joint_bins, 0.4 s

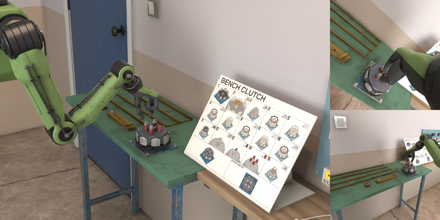R joints 13 -3 119 -95 -8, 507 -134 123, 0 -3 -100, 99 13 0, 11, tips 15 28 124, 15 65 125, 7 43 74, -10 40 66. Torso joints 714. Base. Camera -259 -1571 844, 47 79 -40, 86 -51 1

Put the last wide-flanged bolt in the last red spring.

129 127 129 126 128 29 128 128 128 128 128 128 128 128 128 128 128 128 128 128 128 128
